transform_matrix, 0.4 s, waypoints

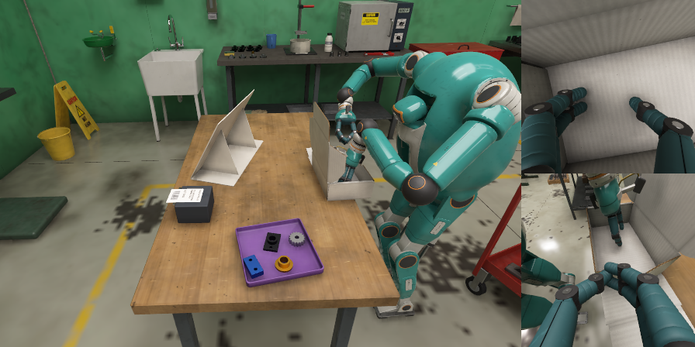R 323 -124 904, 11 81 -57, 99 -12 2, 0, tips 0 -3 144, 12 3 146, -12 3 146. L 387 67 822, 30 -1 -96, -18 -98 -5, 60, tips 0 39 145, 12 -38 147, -12 -38 146. Base. Camera 710 1049 1495, -1 -84 -54, -100 2 -2
right matrix: 0.050 0.992 0.112 0.323 0.569 -0.121 0.814 -0.124 0.821 0.023 -0.571 0.904; gripper: 0.000; thumb: 0.000 -0.003 0.144; index: 0.012 0.003 0.146; middle: -0.012 0.003 0.146
left matrix: 0.937 -0.185 0.296 0.387 -0.190 -0.982 -0.011 0.067 0.293 -0.045 -0.955 0.822; gripper: 0.060; thumb: 0.000 0.039 0.145; index: 0.012 -0.038 0.147; middle: -0.012 -0.038 0.146
base: 0.000 0.000 0.000

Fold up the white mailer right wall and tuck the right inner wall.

right matrix: 0.102 0.940 0.324 0.297 0.402 -0.337 0.851 -0.171 0.910 0.043 -0.413 0.887; thumb: 0.000 -0.004 0.144; index: 0.012 0.004 0.146; middle: -0.012 0.004 0.146
left matrix: 0.939 -0.180 0.294 0.389 -0.189 -0.982 0.001 0.069 0.289 -0.057 -0.956 0.810; gripper: 0.065; thumb: 0.000 0.044 0.146; middle: -0.012 -0.038 0.148
